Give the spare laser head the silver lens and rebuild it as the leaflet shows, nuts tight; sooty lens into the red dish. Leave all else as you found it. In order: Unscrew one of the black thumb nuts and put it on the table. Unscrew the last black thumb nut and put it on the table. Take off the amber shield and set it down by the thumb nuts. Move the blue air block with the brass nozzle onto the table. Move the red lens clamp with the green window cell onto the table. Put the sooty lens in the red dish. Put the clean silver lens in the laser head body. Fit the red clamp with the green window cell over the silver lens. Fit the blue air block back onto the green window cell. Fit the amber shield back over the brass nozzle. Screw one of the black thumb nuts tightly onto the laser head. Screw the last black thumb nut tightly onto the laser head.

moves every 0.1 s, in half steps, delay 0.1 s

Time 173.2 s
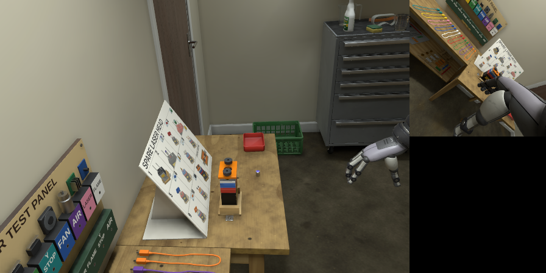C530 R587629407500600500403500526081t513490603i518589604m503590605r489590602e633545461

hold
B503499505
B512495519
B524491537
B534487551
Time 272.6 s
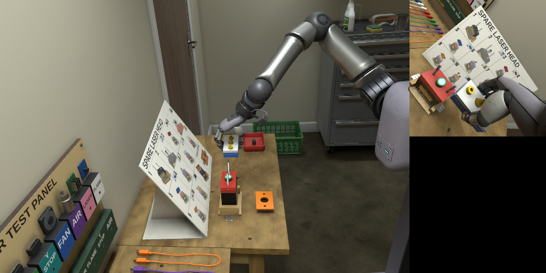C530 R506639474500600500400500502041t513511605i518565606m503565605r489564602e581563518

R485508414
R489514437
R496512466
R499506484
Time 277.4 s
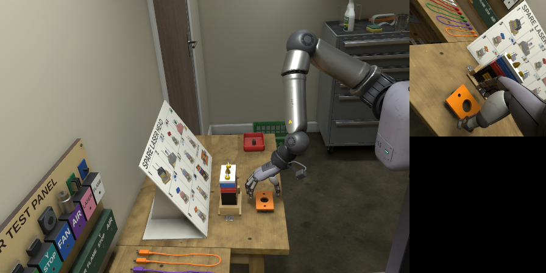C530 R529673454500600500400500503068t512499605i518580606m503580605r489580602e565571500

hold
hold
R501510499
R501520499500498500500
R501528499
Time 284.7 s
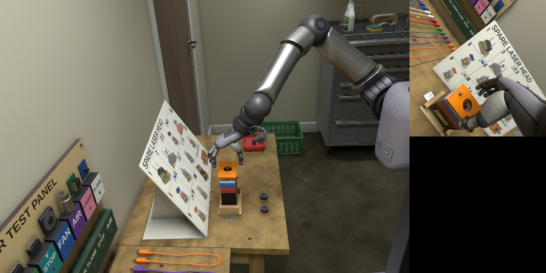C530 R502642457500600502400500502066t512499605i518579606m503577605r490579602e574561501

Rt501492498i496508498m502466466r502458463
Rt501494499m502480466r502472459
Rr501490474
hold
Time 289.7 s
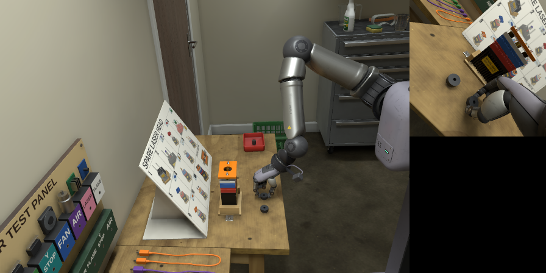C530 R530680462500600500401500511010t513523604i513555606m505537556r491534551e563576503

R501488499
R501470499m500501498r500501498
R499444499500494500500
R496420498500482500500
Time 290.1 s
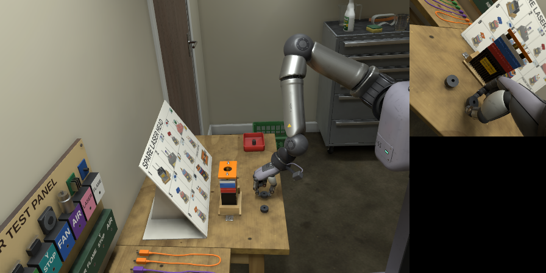C530 R530677462500600500401500511011t513523604i513554605m505538554r491534549e564574503

R492404500500470500500
R484396501500460500500r500501499e577420520
R477398502501456499500
R467400502501452499500
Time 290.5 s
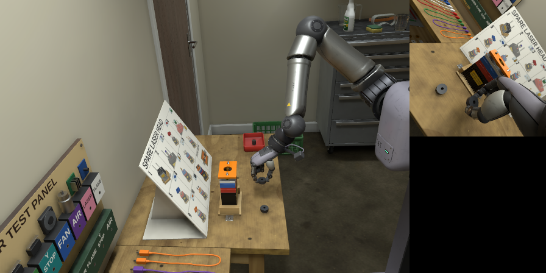C530 R528662462500600500400500493011t513523604i513554605m505538553r491535548e574563507

R462412502500456500500
R460430501500462500500e556438410
R462442499499470501500e548444344
R459446499500474503500e541462318
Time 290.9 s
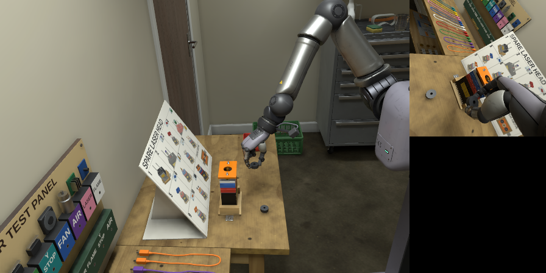C530 R523649463502600500405502469011t513523604i513554605m505538553r491536547e585551501

R450440499498470504500e523488345
R438440502500462503500e497512404
R430454506500458500500e468524459
R427478509501460499500e446534497
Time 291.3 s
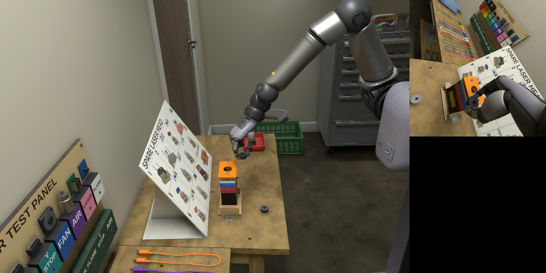C530 R513639463499600500412499452011t513523604i513554605m505538553r491536547e590547475

R442506507501464499500
R460528503500470500500
R480530502500480500500
R493520501
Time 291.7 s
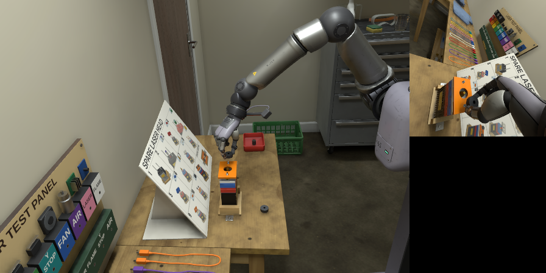C530 R504640465500600500424500435011t513523604i513554605m505538553r491536547e581553476

R499508499500496500500
hold
hold
hold
Re499498511
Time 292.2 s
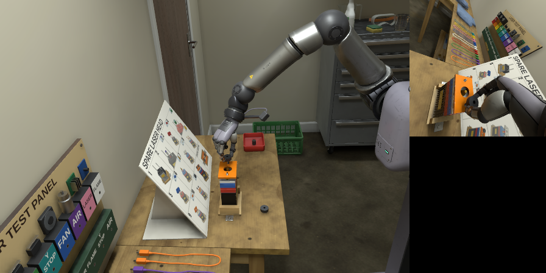C530 R503642465500600500426500433011t513523604i513554605m505538553r491536547e578555478

Re500496533
Re498498555
R503498500e499500565
Re499504568
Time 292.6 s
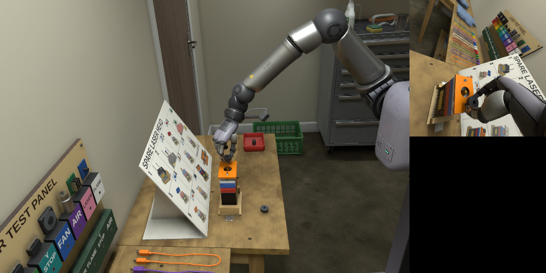C530 R503642464500600500426501433011t513523604i513554605m505538553r491536547e578554482

Re498506564
Re498508558
R500500497e497510548
R500504497
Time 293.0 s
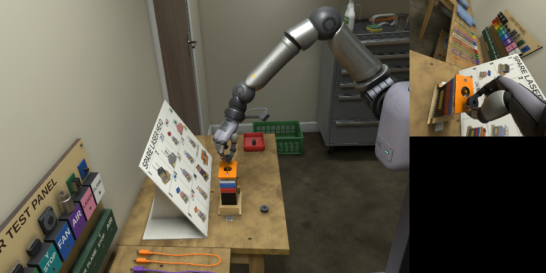C530 R503642465500600500426500433011t513523604i513554605m505538553r491536547e578555493

R501508499
R501510499
R503510497500506500500
R503506497500530500500
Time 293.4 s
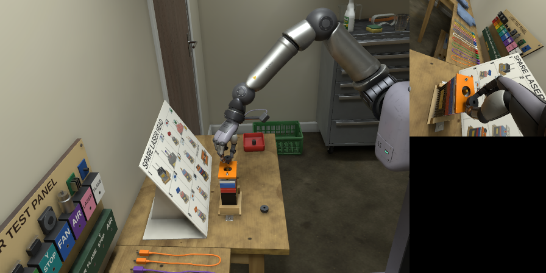C530 R503643465500600500426500433011t513523604i513554605m505538553r491536547e577557497

R503504497500558500500
R500502497500592500500
R501500499501608501500
R501498499501598501500e538500318
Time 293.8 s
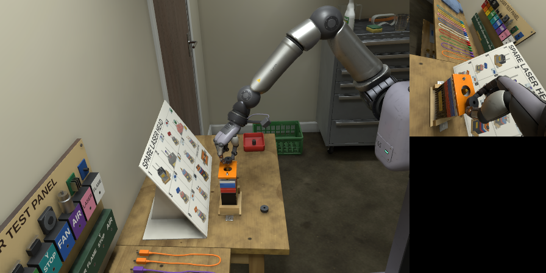C530 R503644465501600500410501456011t512522604i513554605m505538553r491536547e579553488

R501498499501564501500
hold
hold
hold
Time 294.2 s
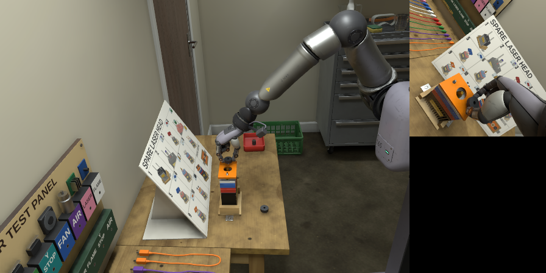C530 R503644465500600500400500498011t511522604i513554605m505538553r491536547e584554464

hold
R501496499
R501492499
Rt504512497r500501500
hold
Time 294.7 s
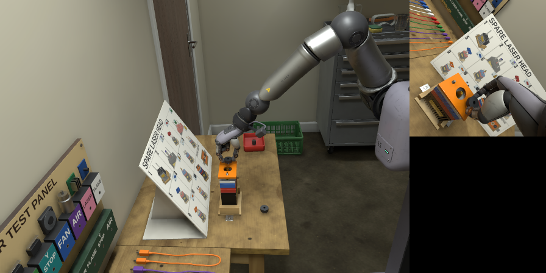C530 R503644465500600500400500499011t511522604i513554605m505538553r491536547e584554463

hold
R503498497
hold
hold
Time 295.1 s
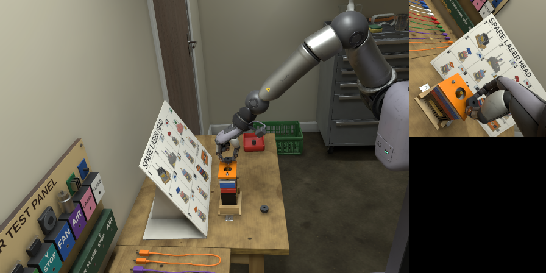C530 R503644465500600500400500499011t512522604i513554605m505538553r491536547e585554463

hold
Rt502508498i501493498
Rt500501500i500499500
Rt500499500i500501500
Rt500497500i500502500
Rt500496500i500503500
Rt500494500i500507500m500500501r500499501
Ri500507500m500499505r500499504
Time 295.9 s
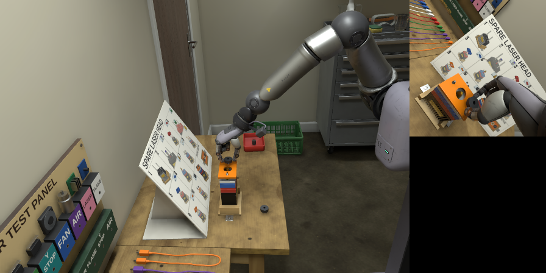C530 R503644464500600500400500499016t512519604i513557605m505538553r491536547e585554463

Rm500498506r500498505
Rm500499506r500498506
Rt501500500m500500505r500499504
Rr500500503
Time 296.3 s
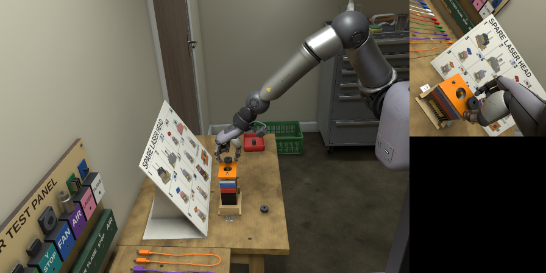C530 R503644464500600500400500499023t512515604i512563606m505536559r491534552e585554463

hold
Rr500500501e499496511
R500494500
R500480500
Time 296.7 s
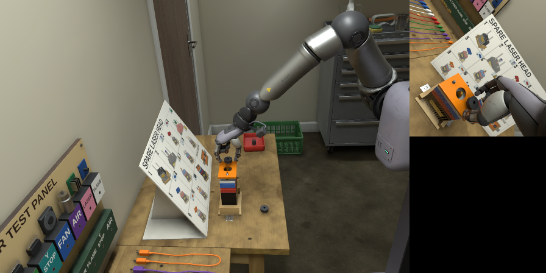C530 R503644465500600500400500499023t513515604i512564606m505537562r491534555e585554463

R500466500
R501460499e522490491
R501462499e519490497
R501476499e513492499
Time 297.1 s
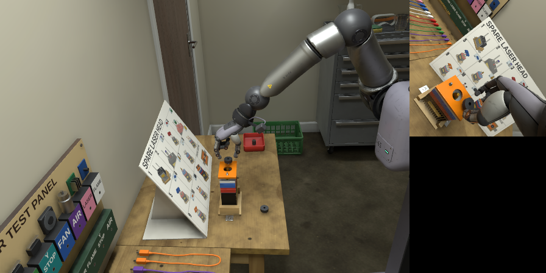C530 R503640465500600500400500499023t513515604i512564606m505537562r491534555e587552463

Re506496500
hold
hold
hold
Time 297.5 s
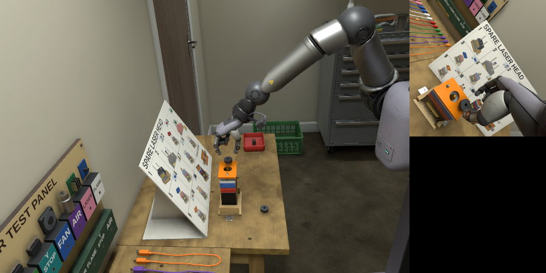C530 R503637465500600500400500499023t513515604i512564606m505537562r491534555e588552463

R500498497
R496498493498498504500
R489498485495496510500
R480498475491494516500e488496538
R473496467486494523500e481496554
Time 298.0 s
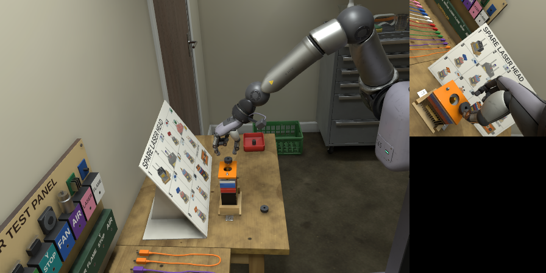C530 R502637463497600498400497498023t513515604i512564606m505537562r491534555e588551464

R469492469486496526500e476496572
R470488479490504525500e474498588
R476488494495512521500e473504599
R490492509501518510500e476510605
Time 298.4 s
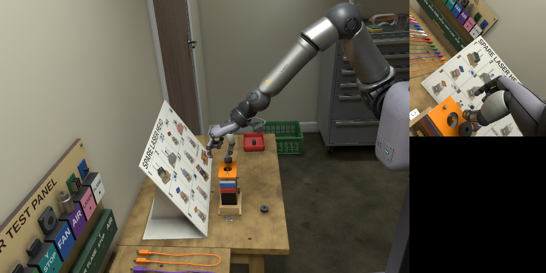C530 R496635458482598491402482498023t513515604i512564606m505537562r491534555e584551475

R509498522507522496500e479516605
R525504528509520484500e483520601
R540508526510516472500e488522589
R546510521509508468500e493522573
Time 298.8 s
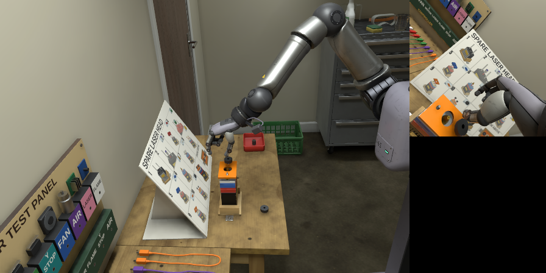C530 R497635462484599496402484509023t513515604i512564606m505537562r491534555e581553492

R543508515507504472500e497518556
R532504509505500479500
hold
hold
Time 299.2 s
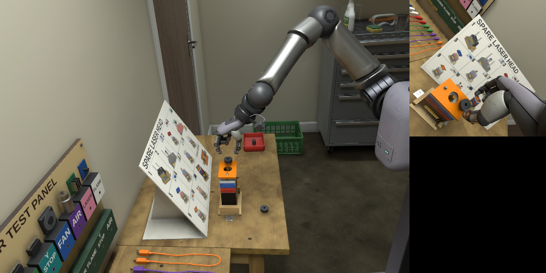C530 R504637465499600500401499511023t513515604i512564606m505537562r491534555e580556503

R503500497
hold
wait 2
R500510500
R500520500
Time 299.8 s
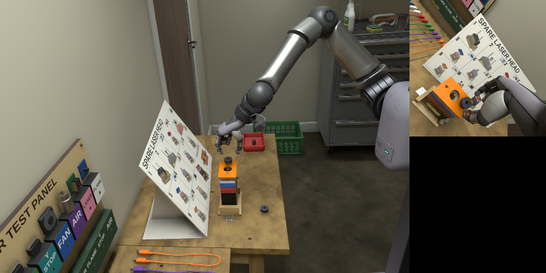C530 R505637465500600500401500511023t513515604i512564606m505537562r491534555e580556503

R500530500
R500534497
R500530497
R501522499
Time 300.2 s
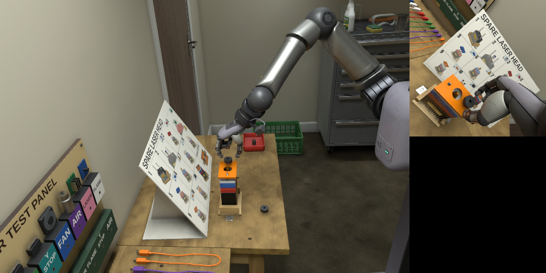C530 R504641465500600500401500511023t513515604i512564606m505537562r491534555e578557502

R501514499
R501506499497500500500
hold
R501498499
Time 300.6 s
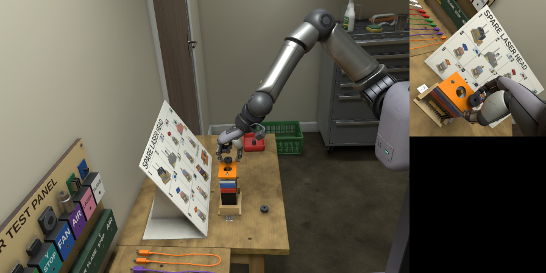C530 R504644465500600500401500511023t513515604i512564606m505537562r491534555e577558501

hold
hold
R515498505503500500500
R529498514e518488514
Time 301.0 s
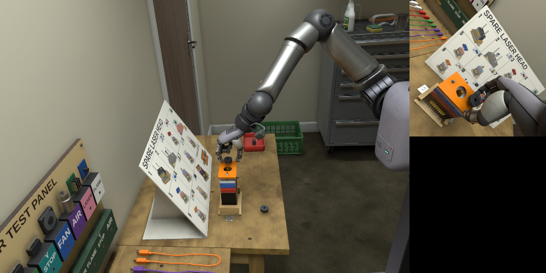C530 R505644465500600499401500511023t513515604i512564606m505537562r491534555e577558501

R543498518e524484518
R549498513e526484517
R545498497i501494499
R535498476i501492499
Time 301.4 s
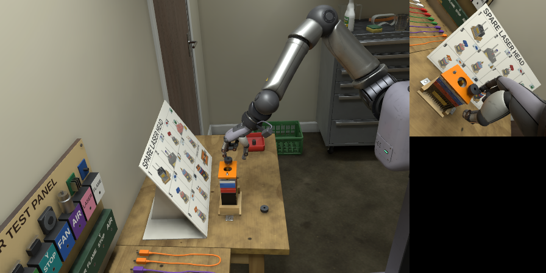C530 R510644468500600500401500511026t513515604i511570606m505537562r491534555e580556503

R513498461500500500500i502491499
R491498451
R470500460
R456502475i501502501
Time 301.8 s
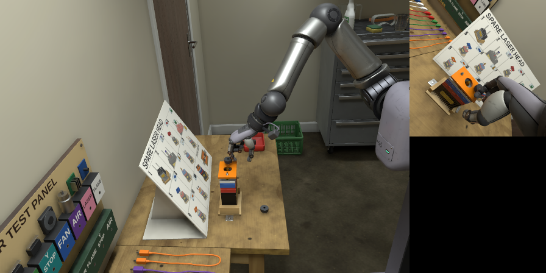C530 R513644463500600500401500512020t513515604i513558604m505537562r491534555e581554501

R456504499i501505502
R468502518i500506502
R491500535i499507501
R513500542i499507500
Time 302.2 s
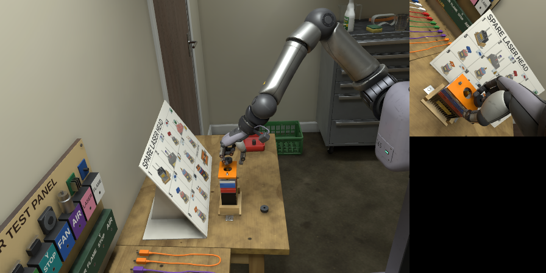C530 R506644462500600500401500511021t513515604i515560606m505537562r491534555e577557499

R533500537e522490531
R545500524i498498500
R545500502i498493500
R535498479i499490500
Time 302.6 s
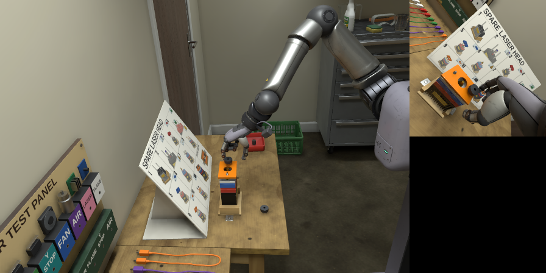C530 R510645468500600500401500511027t513515604i512573605m505537562r491534555e580556503

R513498461i501489500
R491498451i502491499
R470500457i501495499
R456502472i501501500
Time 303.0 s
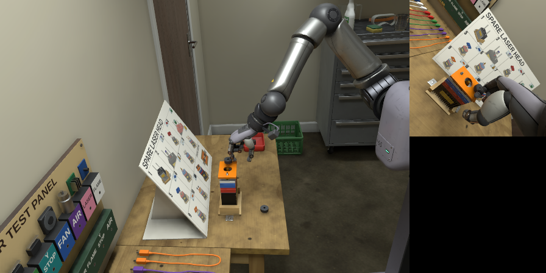C530 R513644463500600500401500512020t513515604i512557604m505537562r491534555e581554501

R458502498i500504501
R468502518i500507502
R491502535i499509502
R512502543i499510501e512498532
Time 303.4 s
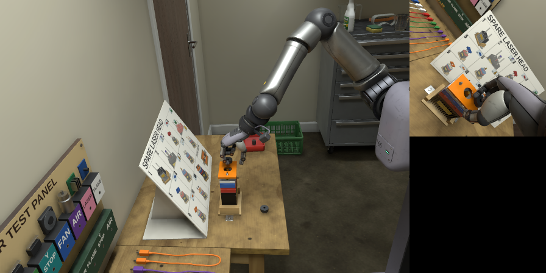C530 R506644461500600500401500511019t513515604i514557605m505537562r491534555e577557499

R532502541i498507500e522492531
R544500528i498499499
R545498502i498494500
R537498478i500491500
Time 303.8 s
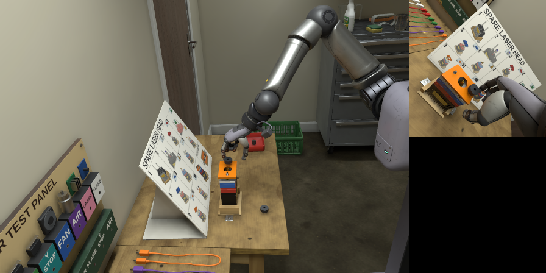C530 R510645468500600500401500511027t513515604i512572605m505537562r491534555e580556503

R513498461i501490500
R490498453i502491499
R468500459i501496500
R455502473
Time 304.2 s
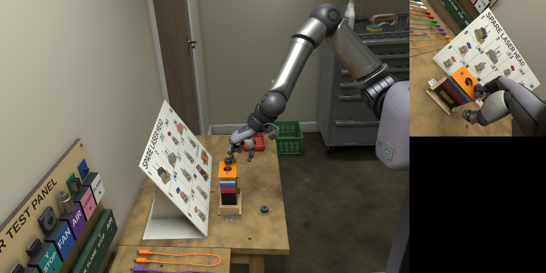C530 R513644463500600500401500512020t513515604i512558604m505537562r491534555e581554501

R455504503i500505501
R459502526i500508501
R474502531i499510501
R486502526i498511501
